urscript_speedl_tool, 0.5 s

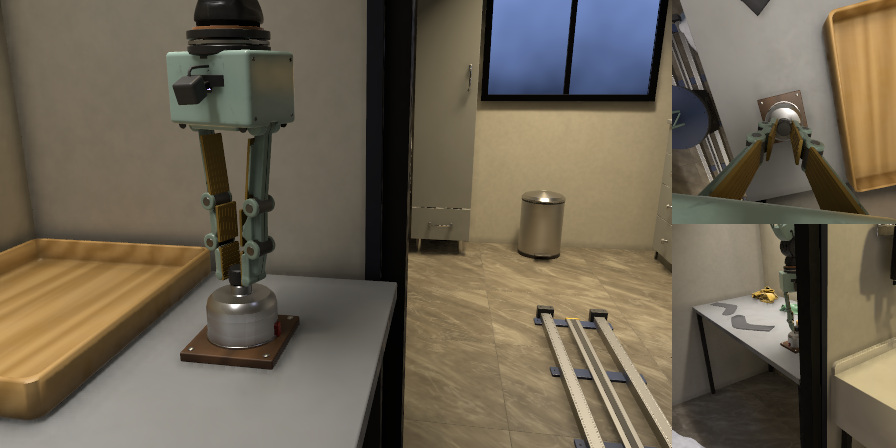R -116 222 650, 0 100 0, -85 0 53, 27. Base. Camera 1108, 0 26 96, 100 1 0

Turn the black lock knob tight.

speedl(in_tool([0.000, -0.001, 0.000, -0.01, 0.00, 1.54]), a=5)
rq_move(230)
set_base([0.000, 0.000, 0.000])
